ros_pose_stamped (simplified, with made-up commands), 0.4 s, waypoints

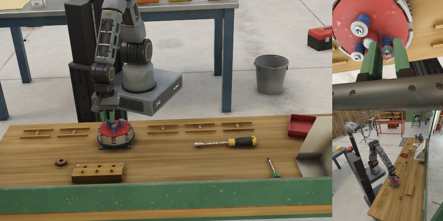R 118 -328 895, 0 -2 -100, -91 -41 0, 21. Base. Camera 1025 -1490 1740, -43 76 -49, 88 47 -4
pose: {position: {x: 0.1184, y: -0.3279, z: 0.8954}, orientation: {x: 0.840, y: -0.542, z: 0.006, w: 0.006}}
gripper: {position: 0.0209}
base: {forward: 0.0000, left: 0.0000, turn_left: 0.000}

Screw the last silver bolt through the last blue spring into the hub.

pose: {position: {x: 0.1184, y: -0.3280, z: 0.8963}, orientation: {x: 0.849, y: -0.529, z: 0.005, w: 0.005}}
gripper: {position: 0.0336}
